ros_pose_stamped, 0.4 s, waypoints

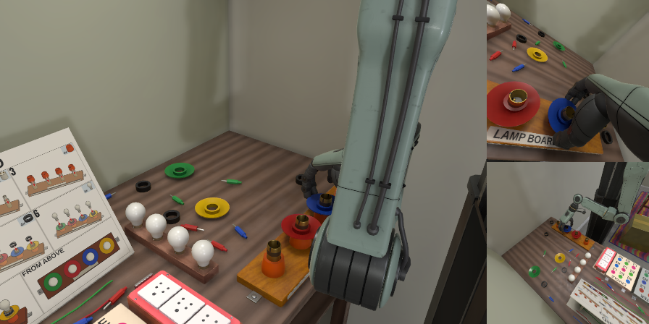R 167 -297 921, 1 -1 -100, 81 -59 2, 80, tips 19 7 149, 31 106 150, 8 107 150, -14 52 68. Base. Camera 104 496 1447, 28 -83 -48, -95 -33 1
pose: {position: {x: 0.1668, y: -0.2968, z: 0.9206}, orientation: {x: 0.892, y: 0.452, z: 0.004, w: 0.007}}
gripper: {position: 0.0802}
thumb: {thumb_x: 0.0195, thumb_y: 0.0069, thumb_z: 0.1487}
index: {index_x: 0.0308, index_y: 0.1058, index_z: 0.1498}
middle: {middle_x: 0.0079, middle_y: 0.1065, middle_z: 0.1501}
ring: {ring_x: -0.0141, ring_y: 0.0518, ring_z: 0.0676}
base: {forward: 0.0000, left: 0.0000, turn_left: 0.000}

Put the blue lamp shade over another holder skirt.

pose: {position: {x: 0.1668, y: -0.2969, z: 0.9216}, orientation: {x: 0.892, y: 0.451, z: 0.004, w: 0.007}}
gripper: {position: 0.0798}
thumb: {thumb_x: 0.0196, thumb_y: 0.0058, thumb_z: 0.1487}
index: {index_x: 0.0307, index_y: 0.1068, index_z: 0.1497}
middle: {middle_x: 0.0078, middle_y: 0.1066, middle_z: 0.1510}
ring: {ring_x: -0.0142, ring_y: 0.0519, ring_z: 0.0676}
base: {forward: 0.0001, left: 0.0000, turn_left: 0.000}
